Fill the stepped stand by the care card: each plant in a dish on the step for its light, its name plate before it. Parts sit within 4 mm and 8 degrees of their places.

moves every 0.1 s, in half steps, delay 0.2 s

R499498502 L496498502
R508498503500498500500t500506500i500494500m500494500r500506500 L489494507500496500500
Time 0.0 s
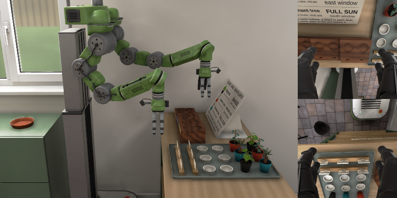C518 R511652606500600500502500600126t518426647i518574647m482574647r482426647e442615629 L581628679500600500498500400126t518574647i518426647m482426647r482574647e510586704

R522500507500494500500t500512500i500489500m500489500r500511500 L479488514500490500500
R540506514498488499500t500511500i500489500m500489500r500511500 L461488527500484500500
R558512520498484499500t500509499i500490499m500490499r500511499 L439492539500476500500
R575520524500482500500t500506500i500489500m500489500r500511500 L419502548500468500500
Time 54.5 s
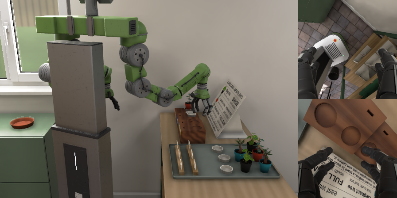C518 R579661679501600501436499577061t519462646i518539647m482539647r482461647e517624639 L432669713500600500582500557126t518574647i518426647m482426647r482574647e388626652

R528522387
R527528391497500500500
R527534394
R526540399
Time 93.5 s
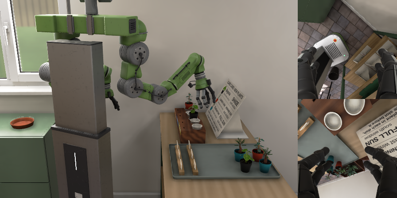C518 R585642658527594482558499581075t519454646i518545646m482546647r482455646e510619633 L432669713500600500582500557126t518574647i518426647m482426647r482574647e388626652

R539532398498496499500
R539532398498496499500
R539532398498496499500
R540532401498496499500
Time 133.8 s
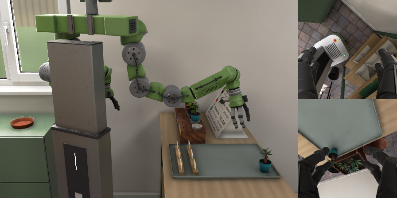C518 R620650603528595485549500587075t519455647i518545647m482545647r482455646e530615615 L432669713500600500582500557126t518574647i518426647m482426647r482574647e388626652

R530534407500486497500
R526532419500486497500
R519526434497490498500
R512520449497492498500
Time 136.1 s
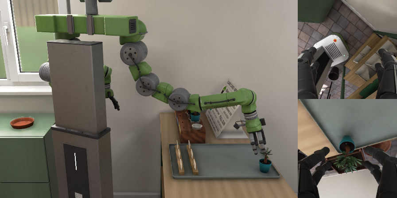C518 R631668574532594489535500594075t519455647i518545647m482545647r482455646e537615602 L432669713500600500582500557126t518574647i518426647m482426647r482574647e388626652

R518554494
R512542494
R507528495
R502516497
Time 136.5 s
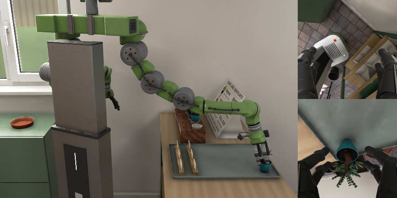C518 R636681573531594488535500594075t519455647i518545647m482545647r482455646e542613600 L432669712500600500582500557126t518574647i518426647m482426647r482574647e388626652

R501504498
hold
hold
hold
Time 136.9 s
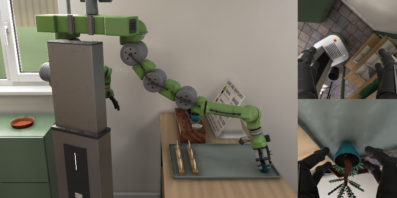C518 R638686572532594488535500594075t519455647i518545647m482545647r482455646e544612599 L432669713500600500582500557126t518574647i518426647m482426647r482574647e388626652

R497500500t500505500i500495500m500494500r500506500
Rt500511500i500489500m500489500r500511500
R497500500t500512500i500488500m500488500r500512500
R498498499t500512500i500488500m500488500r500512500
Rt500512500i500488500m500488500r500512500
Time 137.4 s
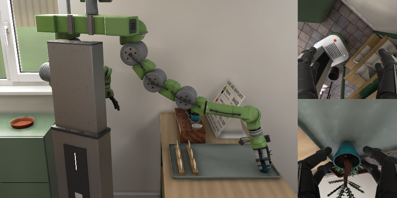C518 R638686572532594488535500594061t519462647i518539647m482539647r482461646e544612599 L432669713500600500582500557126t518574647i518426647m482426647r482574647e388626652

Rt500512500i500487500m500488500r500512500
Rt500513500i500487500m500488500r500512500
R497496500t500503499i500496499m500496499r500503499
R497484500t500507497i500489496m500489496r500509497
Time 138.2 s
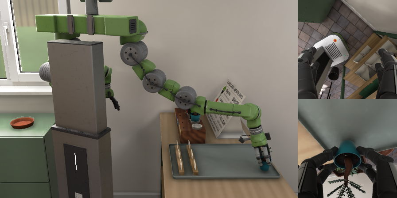C518 R637681573532594489532500595036t519474647i518526647m482527646r482473646e543612600 L433669712500600500582500557126t518574647i518426647m482426647r482574647e388626652

R457440542502462501500r500515496
R450450554500460503500
R447458560499460502500
R447470568502460501500
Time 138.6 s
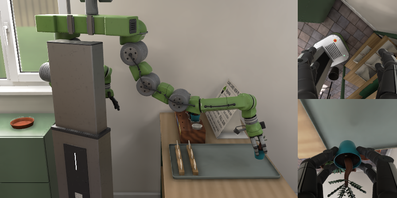C518 R630669581534594497507500600036t519475646i518527647m482527646r482474646e534617602 L432669712500600500582500557126t518574647i518426647m482426647r482574647e388626652

R444476571502460501500
R443480572500458503500
R442482571500458503500
R442486571500458503500
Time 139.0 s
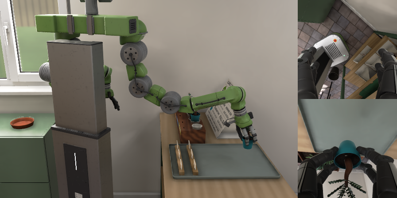C518 R619664595533594506479501598036t519475646i518527647m482527646r482474646e525621607 L432669713500600500582500557126t518574647i518426647m482426647r482574647e388626652

R440488573502458501500
R440488573502460501500
R440490573500460503500
R440490573500460503500
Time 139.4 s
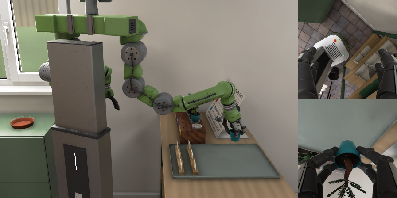C518 R607661611529594515452501588036t519475646i518527647m482527646r482474646e516624611 L432669713500600500582500557126t518574647i518426647m482426647r482574647e388626652

R439490574500458503500
R436490575502458501500
R437490573500458500500
R436492572499460502500
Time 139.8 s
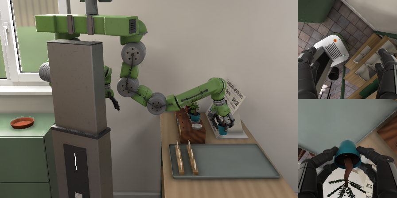C518 R597660624524595522431501573036t519475646i518527647m482527646r482474646e510624614 L432669713500600500582500557126t518574647i518426647m482426647r482574647e388626652

R437490573500460503500e467490512 Le500502500
R437490573500458503500
R437492570502460501500
R442494564502464501500
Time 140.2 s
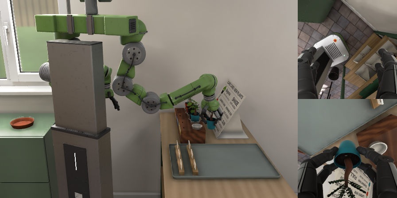C518 R582657641515595527412501547036t519475646i518527647m482527646r482474646e500623618 L432669713500600500582500557126t518574647i518426647m482426647r482574647e388626652

R448494556500468500500
R458496543500474500500
R467500532502480501500
R479500524502486501500
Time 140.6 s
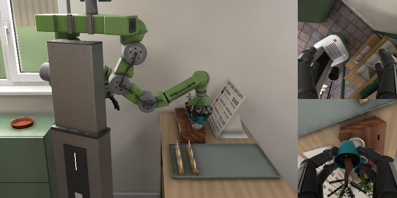C518 R572657653509595530403501526036t519475646i518527647m482527646r482474646e495623619 L432669713500600500582500557126t518574647i518426647m482426647r482574647e388626652

R486500514500490503500
R493500505
hold
hold
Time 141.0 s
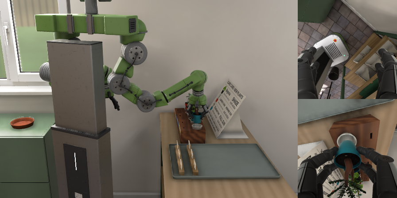C518 R569657657506595530402500518036t519475646i518527647m482527646r482474646e495623620 L432669713500600500582500557126t518574647i518426647m482426647r482574647e388626652

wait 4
R497500498
hold
hold
hold
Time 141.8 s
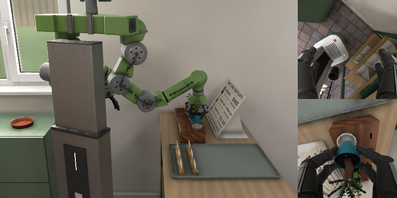C518 R569657657505595531402500518036t519475646i518527647m482527646r482474646e495623620 L432669713500600500582500557126t518574647i518426647m482426647r482574647e388626652

R502512501502500497500
R505526504504500498500
R503534502
R502532501503502500500
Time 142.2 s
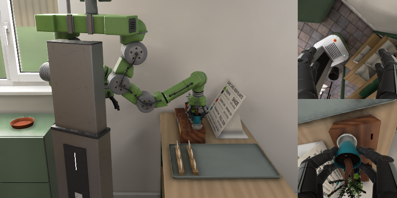C518 R569659657506595531402500518036t519475646i518527647m482527646r482474646e494623619 L432669713500600500582500557126t518574647i518426647m482426647r482574647e388626652

R500524500
R497516500501500498500
hold
hold
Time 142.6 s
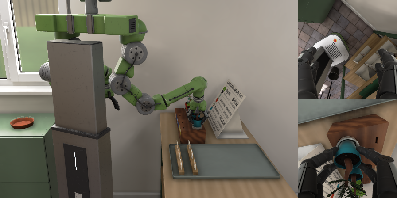C518 R570666658506594533402500519036t519475646i518527647m482527646r482474646e494627619 L432669713500600500582500557126t518574647i518426647m482426647r482574647e388626652

R498500499
hold
hold
hold
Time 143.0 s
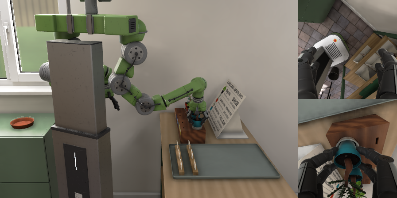C518 R570666658507594533402500519036t519475646i518527646m482527646r482473646e493627619 L432669713500600500582500557126t518574647i518426647m482426647r482574647e388626652

R498502499t499510497i501485495m501486496r501513496
Rt500504499i500494499m500494499r500506499
R498502499t500499500i500501500m500501500r500499500
Rt500499500
Rt500498500i500502500m500501500r500499500
R498502499t500498500i500502500m500502500r500498500
Rt500495500i500504500m500504500r500496500
R498496499t500490500i500509500m500511500r500489500
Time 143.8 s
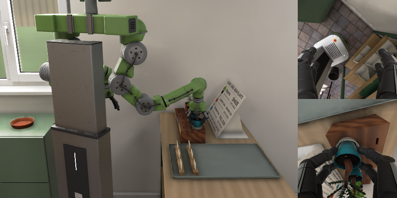C518 R570666658507594533402500519041t519472646i518529647m482529647r482471646e493627619 L432669713500600500582500557126t518574647i518426647m482426647r482574647e388626652

R498482493t499486500i500514500m500514500r500485500
R497464488t499487500i500513500m500512500
R493442479
R493424474
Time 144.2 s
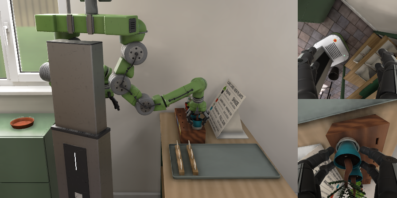C518 R570664657507594533402501519063t519460647i518539647m482540647r482460647e493626619 L432669713500600500582500557126t518574647i518426647m482426647r482574647e388626652

R492410468
R493404467m500501500
R494410469
R495426471
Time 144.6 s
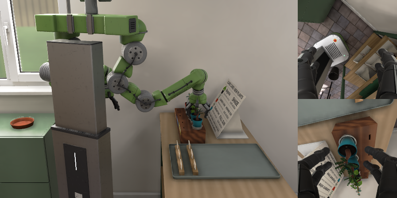C518 R568651652507594533402501519074t518455647i518545647m482545647r482455646e494621618 L432669713500600500582500557126t518574647i518426647m482426647r482574647e388626652

R503450467
R511474463497498500500
R513506461494498501500
R507536465
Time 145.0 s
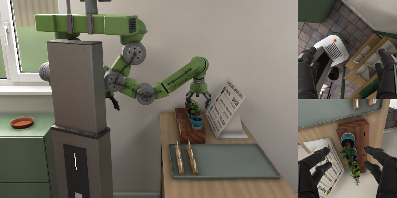C518 R568635645507594533402501519074t518455647i518545647m482545647r482455646e496610617 L432669713500600500582500557126t518574647i518426647m482426647r482574647e388626652

R494568472496498499500
R478586483494498498500
R469588491491498498500
R465580496493498499500
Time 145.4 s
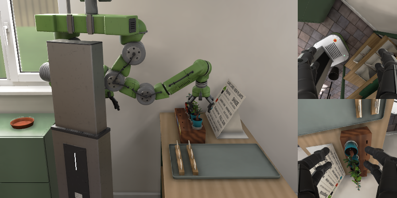C518 R570642639506595531402501517074t518455647i518545647m482545647r482455646e495614617 L432669713500600500582500557126t518574647i518426647m482426647r482574647e388626652

R470566499496498499500
R477552500497498498500
R487534500
R494522498497500500500
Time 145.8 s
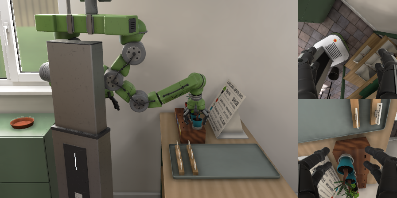C518 R563661638507596526401503515074t518455647i518545647m482545647r482455646e485624617 L432669713500600500582500557126t518574647i518426647m482426647r482574647e388626652

hold
hold
hold
hold
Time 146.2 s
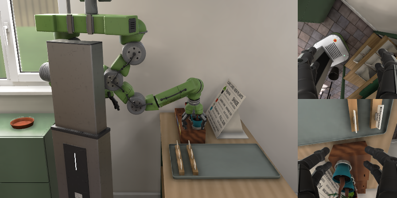C518 R562665637507597524401503515074t518455647i518545647m482545647r482455646e484625616 L432669713500600500582500557126t518574647i518426647m482426647r482574647e388626652

B497503500
B490512500
R496498499 B480525499
B472536499
B466543499
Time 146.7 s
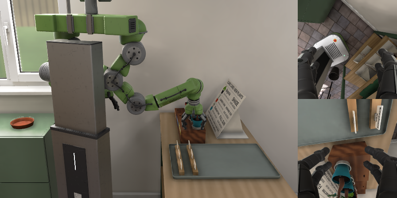C518 R560666637506597524401502515074t518455647i518545647m482545647r482455646e478624615 L430669712499600500582501557126t518574647i518426647m482426647r482574647e382626651

B465545500
B467542499
R507504501500500500500 B473534499
B482522499
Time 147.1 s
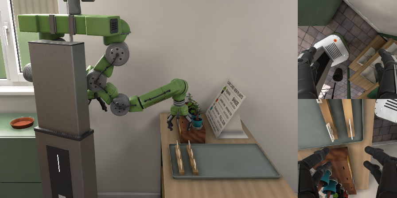C518 R535664631507597525401503515074t518455647i518545647m482545647r482455646e455625610 L406669707501600500582499557126t518574647i518426647m482426647r482574647e360626646

hold
hold
hold
hold
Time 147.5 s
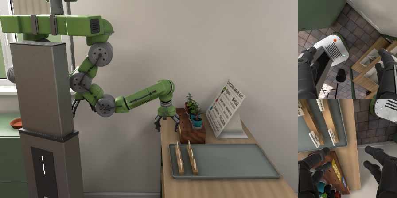C518 R525664628508597525401504516074t518455647i518545647m482545647r482455646e449625608 L396669704501600500582499557126t518574647i518426647m482426647r482574647e353626645

hold
hold
hold
hold
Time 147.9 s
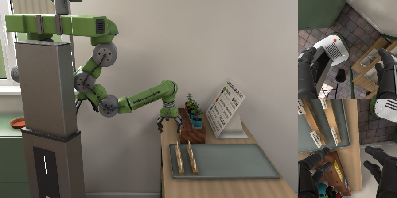C518 R528665629507597524401503516074t518455647i518545647m482545647r482455646e449625608 L398669705500600500582500557126t518574647i518426647m482426647r482574647e353626645

hold
R504500498t500501500i500499500m500499500r500501500
R508496486498500499500t500506500i500494500m500494500r500507500
R515492471496498499500t500512500i500488500m500488500r500512500
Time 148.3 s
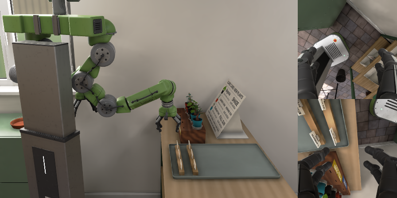C518 R527665629507597524401503516074t518455647i518545647m482545647r482455646e449625608 L398669705500600500582500557126t518574647i518426647m482426647r482574647e353626645

R527492450493496499500t500512500i500488500m500488500r500512500
R538496433491496498500t500512500i500488500m500488500r500512500
R547502417488496496500t500512500i500488500m500488500r500512500
R553508407487494497500t500512500i500488500m500488500r500512500
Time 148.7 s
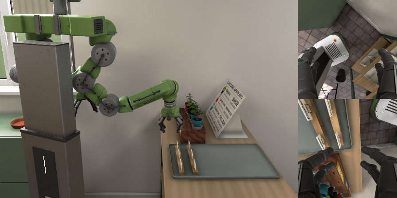C518 R531664621507597521401504514052t518467647i518534647m482534647r482466646e454623608 L398669705500600500582500557126t518574647i518426647m482426647r482574647e353626645

R554512402485494496500t500511500i500488500m500488500r500512500
R554516402485494496500t500503499i500495499m500495499r500504499
R548522403485494496500t500507498i500490497m500490497r500510497
R543526404485494493500t500502500i500497500m500497500r500503500
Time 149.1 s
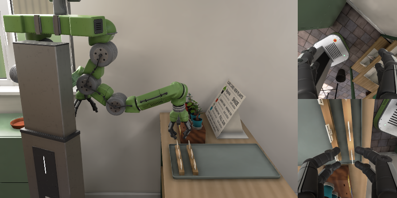C518 R541665605508599514401507510027t518479647i518522647m482522647r482478647e462622606 L398669705500600500582500557126t518574647i518426647m482426647r482574647e353626645

R535528410487494494500t500504499i500495499m500495499r500505499
R528524423488496496500t500499502i500502502m500502502r500498502
R524520437489496494500t500501500i500498500m500498500r500502500
R517516452491496495500t500505499i500493498m500493498r500507498
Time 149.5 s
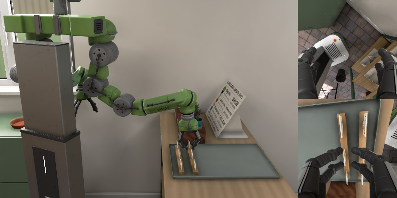C518 R551671583510599505401510504015t518484646i518515646m482516646r482485645e473622600 L398669705500600500582500557126t518574647i518426647m482426647r482574647e353626645

R510512467t500499500i500501500m500501500r500499500
R505506481495500496500i500503501r500497501
R501504493497500498500
Rm500502501
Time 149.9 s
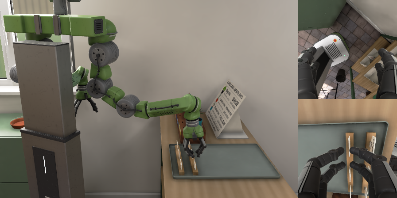C518 R555675573511599501401511501012t518485646i518513645m482514645r482487645e475622598 L398669705500600500582500557126t518574647i518426647m482426647r482574647e353626645

hold
hold
hold
hold
R499498502
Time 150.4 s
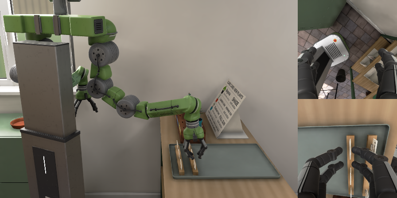C518 R555675573512599500401512501018t518483646i518517647m482517647r482483646e475622598 L398669705500600500582500557126t518574647i518426647m482426647r482574647e353626645

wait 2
R497498500
hold
R497500500t500502500i500498500m500497500r500502500
R494512498t500503499i500495499m500495499r500504499
R491528495t500502500i500498500m500498500r500501500
R492538494t500503499i500496498m500496498r500504498
R495540496t500506498i500491497m500491497r500509497
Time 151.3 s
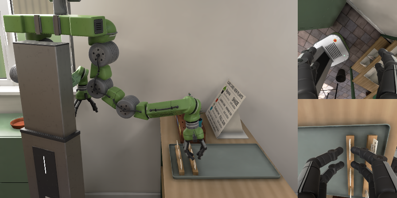C518 R554678573512599500401512501013t518485646i518514646m482514646r482486646e474623599 L398669705500600500582500557126t518574647i518426647m482426647r482574647e353626645

R497532498t500501500i500498500m500498500r500501500
R497520500t500502499i500496499m500496499r500504499
Rt500497501i500506502m500506502r500495502
Rr500496502
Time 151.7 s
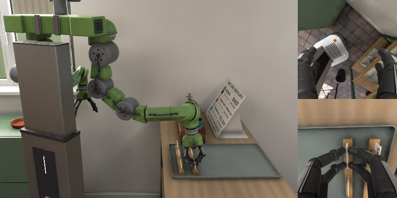C518 R554684572512599500401512501005t518488645i518509645m482509645r482490645e474625599 L398669705500600500582500557126t518574647i518426647m482426647r482574647e353626645

Rt500497502
hold
Rt500501500i500498500m500498500r500502500
R500500500t500505500i500496500m500496500r500505500
